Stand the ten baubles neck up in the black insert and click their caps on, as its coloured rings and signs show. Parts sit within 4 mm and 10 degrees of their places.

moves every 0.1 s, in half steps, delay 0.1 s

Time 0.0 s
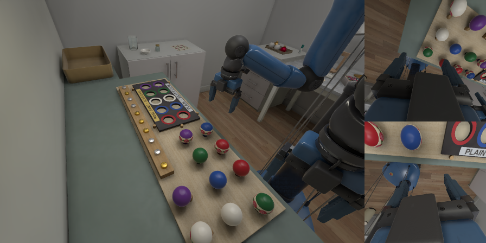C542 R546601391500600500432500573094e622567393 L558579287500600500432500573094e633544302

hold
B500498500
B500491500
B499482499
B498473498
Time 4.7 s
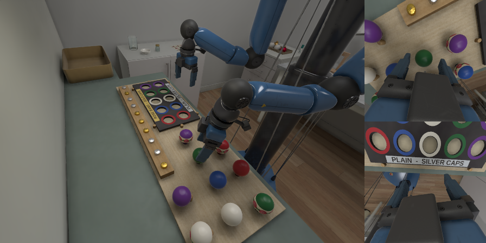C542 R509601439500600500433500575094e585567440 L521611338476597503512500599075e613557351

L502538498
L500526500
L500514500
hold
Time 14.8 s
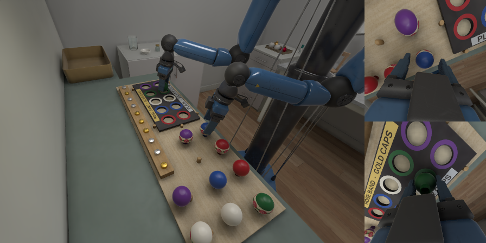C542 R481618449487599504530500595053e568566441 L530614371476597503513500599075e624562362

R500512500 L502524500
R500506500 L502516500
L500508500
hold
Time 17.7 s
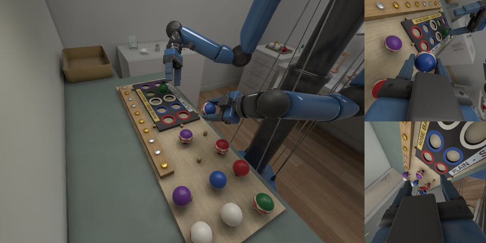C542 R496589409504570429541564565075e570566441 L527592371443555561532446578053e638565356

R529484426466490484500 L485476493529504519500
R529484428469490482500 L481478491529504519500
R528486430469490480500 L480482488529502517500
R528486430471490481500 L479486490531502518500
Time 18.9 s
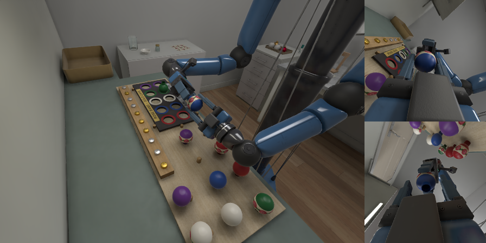C542 R514583366538510408562571533075e569566437 L513582368440484578562429534053e618559347

L499500504
hold
hold
R498500500498500500472
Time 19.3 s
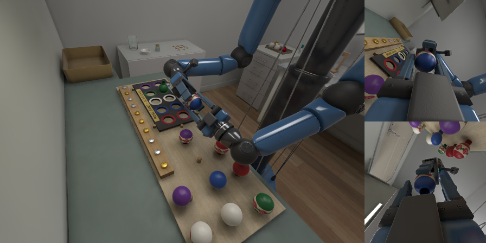C542 R515583365538510408562571533075e570566437 L513582369439483578562429533053e617558347

hold
hold
R502498500
hold
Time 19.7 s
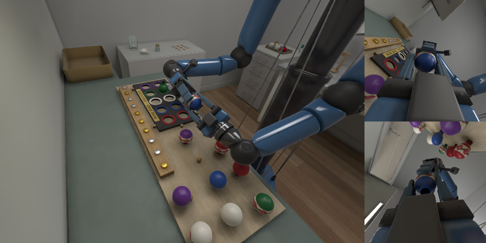C542 R515583365538509408562571533053e570566437 L513582369439483578562429533053e617558347

hold
R502500500500500500493 L500498500500500500522
R502500500500500500504
hold
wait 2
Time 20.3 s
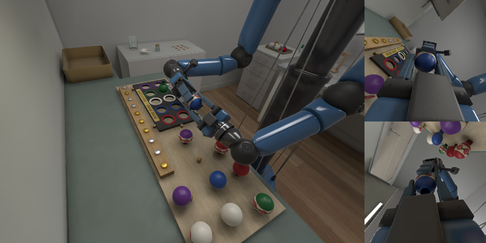C542 R515583365537509408562571533053e570566437 L513582369439483578562429533054e617558347

hold
R498500502 L500502498
R492500511502500500500 L504502490498500500500
R486500522504502503500 L507502483494502499500
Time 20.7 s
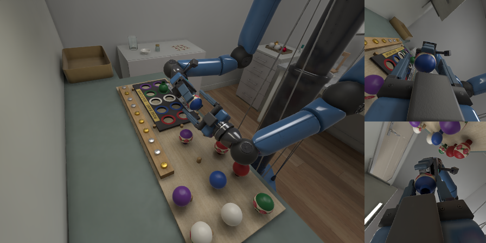C542 R515583365538509408562571533053e570566437 L513582369439483578562429533075e617558347

R482500533514504511500 L507506481485502493500
R479502539524504516500 L503508482473502489500
R477504541527504519500 L500510486468504486500
R475504540529504521500 L498514487468504486500
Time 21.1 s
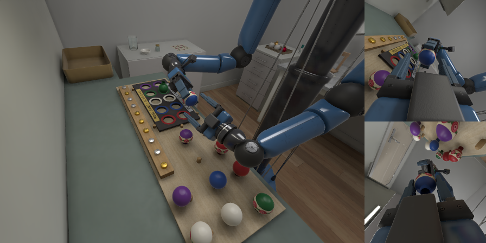C542 R511583372534521409558571539053e570566438 L514583365440495580560431541075e619559346

R473506538531506522500 L493516491468502486500
R471508538531506520500 L489516492468502486500
R469510537529506517500 L489516496468504486500
R470510535529504517500 L490518496468504486500
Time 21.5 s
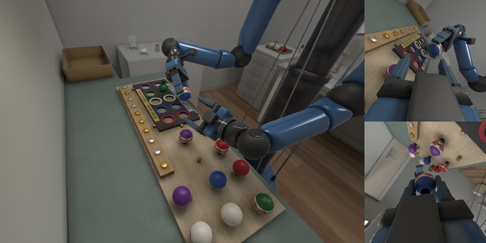C542 R505585381525547415549569553053e569566439 L513587363443522579553437556075e619559346

R470510535531504518500 L492518497468502486500
R468512535532504516500 L492518497468502486500
R468514535532504516500 L494518497468504486500
R468514533532504516500 L496518497468504486500
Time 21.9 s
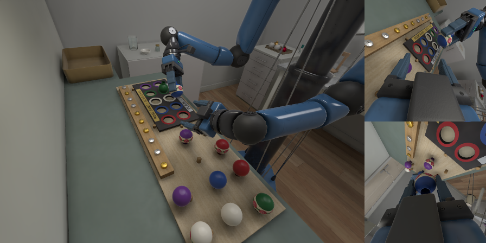C542 R498587389515568428543561567053e566566438 L511591362448547572549447570075e616558346

R468516533532502514500 L496520499468502486500
R468520533534502514500 L496520497468502488500
R470524531534502512500 L498520498469504489500
R473528530534500512500 L498518498470504487500
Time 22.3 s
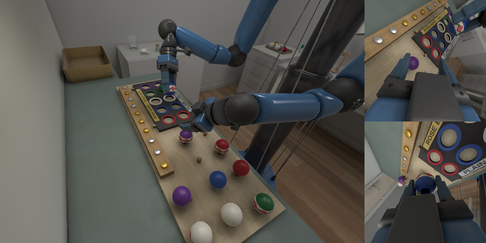C542 R490591397505585448538547580053e563565437 L510596361455568559546461580075e613557348

R475530528534500512500 L498518498468504486500
R477534526534498512500 L498520498468502486500
R482538521532498512500 L500520498468502486500
R487542518532498512500 L502518498468504486500
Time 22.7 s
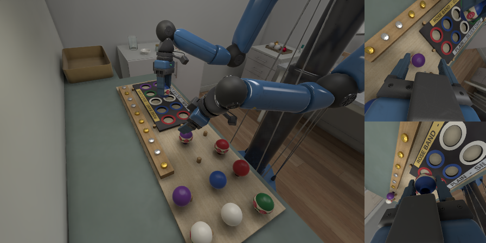C542 R485598403497596472534528590053e561564436 L509600360464584541545477586075e609555351

R489544514534498512500 L500518498468504486500
R492542509532496512500 L500520498470502487500
R497534506525496508500 L500518498473502489500
R500526502515498505500 L502514498479502492500
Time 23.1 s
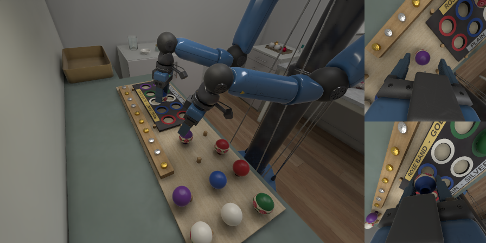C542 R482608406489599497531507595053e563565433 L509604360475595520545493589075e604552355

R500514500508500503500 L502508500
L500502500
R502498500 L500500500500500500500
hold
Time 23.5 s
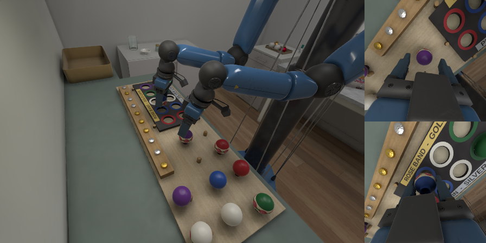C542 R482612406486599504530500595053e564565433 L509607360478597511546500589075e602551357

R500500500 L500500500
R500510500 L500508500
R500520500 L500518500
R502528498 L500528500
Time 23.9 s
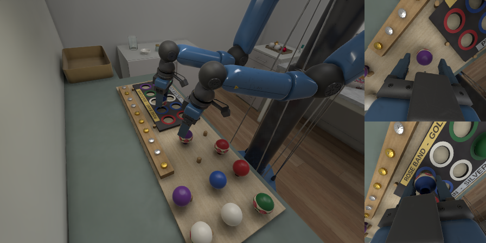C542 R482612406486599504530500595053e564565433 L509607360478597511546500589075e602551357

R500532498 L502534498
R500528500 L502534498
R500518500 L500532500
R502510500 L500524500
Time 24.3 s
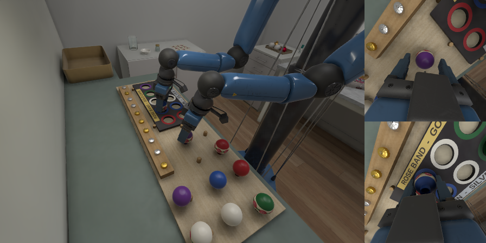C542 R482619406486599504530500595053e564565433 L509615360478597511546500589075e602551357

R502506500 L502516500
L502508500
hold
hold
